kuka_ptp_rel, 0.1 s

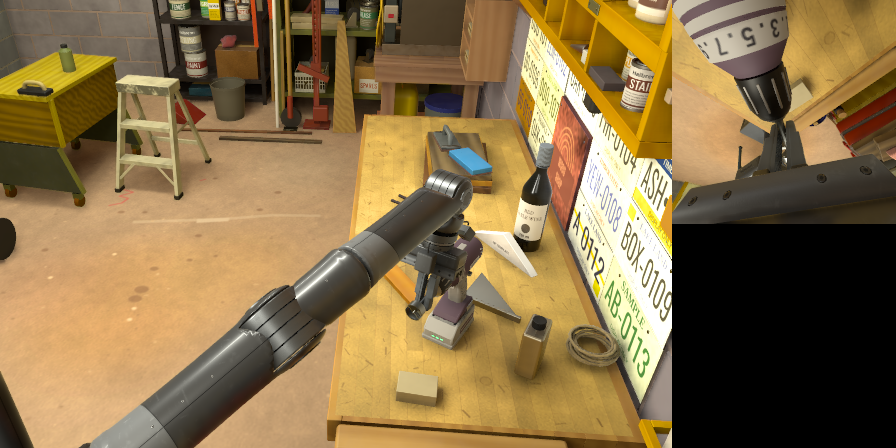R joints -34 61 40 31 143 -109 -7, 575 492 187, -12 -23 -97, 87 -50 1, 8. Camera 482 -394 939, -7 83 -55, 100 9 0

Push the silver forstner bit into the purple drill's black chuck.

PTP_REL {A1 0.50, A2 -0.56, A3 0.17, A4 1.18, A5 0.17, A6 0.40, A7 0.28}
GRIP(0.0)
